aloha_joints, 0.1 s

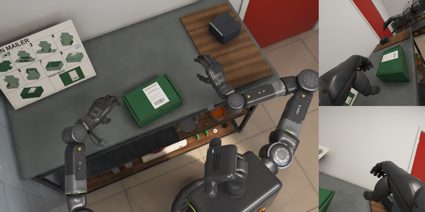R joints 114 65 -98 141 3 -78 105, 533 -214 1054, 84 9 -53, 54 -20 82, 60, tips 15 10 124, 21 84 125, 4 84 125, -12 84 122, -28 87 109. L joints 120 56 -96 85 -39 53 134, 577 189 1036, 17 -39 -91, -37 82 -42, 61, tips 15 -9 124, 21 -84 125, 4 -84 125, -12 -85 121, -28 -87 110. Torso joints 171. Base. Camera 30 275 2191, 36 -20 -91, -56 -83 -4
[2.094, 0.981, -1.668, 1.487, -0.682, 0.920, 2.331, 0.63, 0.015, -0.009, 0.124, 0.021, -0.084, 0.125, 0.004, -0.084, 0.125, -0.012, -0.085, 0.121, -0.028, -0.087, 0.110, 1.997, 1.140, -1.714, 2.456, 0.047, -1.363, 1.835, 0.62, 0.015, 0.010, 0.124, 0.021, 0.084, 0.125, 0.004, 0.084, 0.125, -0.012, 0.084, 0.122, -0.028, 0.087, 0.109, 0.171, 0.000, 0.000, 0.000]

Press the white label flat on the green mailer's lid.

[2.090, 0.978, -1.666, 1.482, -0.678, 0.926, 2.321, 0.63, 0.015, -0.009, 0.124, 0.021, -0.084, 0.125, 0.004, -0.084, 0.125, -0.012, -0.085, 0.121, -0.028, -0.087, 0.110, 1.997, 1.140, -1.714, 2.457, 0.046, -1.364, 1.835, 0.62, 0.015, 0.010, 0.124, 0.021, 0.084, 0.125, 0.004, 0.084, 0.125, -0.013, 0.084, 0.122, -0.027, 0.087, 0.109, 0.171, 0.000, 0.000, 0.000]
